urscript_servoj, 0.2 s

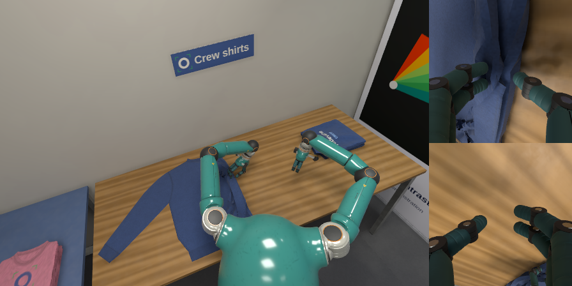R joints 118 60 -70 89 102 -90 -106, 570 -125 134, 4 14 -99, -96 29 0, 33, tips 0 -26 145, 12 24 147, -12 24 146. L joints 130 49 -110 79 -71 100 -8, 527 235 45, -29 45 -84, 45 -71 -54, 30, tips 0 25 146, 12 -23 147, -12 -23 147. Torso joints 362. Base. Camera -392 12 1185, 70 24 -67, 23 -97 -11
servoj([2.0646, 1.0519, -1.2253, 1.5532, 1.7741, -1.5661, -1.8568]) # right
rq_move(189) # right
set_thumb([0.000, -0.026, 0.145]) # right
set_index([0.012, 0.024, 0.147]) # right
set_middle([-0.012, 0.024, 0.146]) # right
servoj([2.2664, 0.8619, -1.9188, 1.3844, -1.2436, 1.7420, -0.1328]) # left
rq_move(193) # left
set_thumb([0.000, 0.025, 0.146]) # left
set_index([0.012, -0.023, 0.147]) # left
set_middle([-0.012, -0.023, 0.147]) # left
set_torso([0.362])
set_base([0.000, 0.000, 0.0000])

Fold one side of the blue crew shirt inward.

rq_move(190) # right
set_thumb([0.000, -0.025, 0.145]) # right
set_index([0.012, 0.024, 0.146]) # right
servoj([2.2663, 0.8633, -1.9190, 1.3866, -1.2436, 1.7418, -0.1319]) # left
rq_move(197) # left
set_thumb([0.000, 0.022, 0.146]) # left
set_index([0.012, -0.021, 0.147]) # left
set_middle([-0.012, -0.020, 0.147]) # left
set_base([0.000, 0.000, 0.0002])
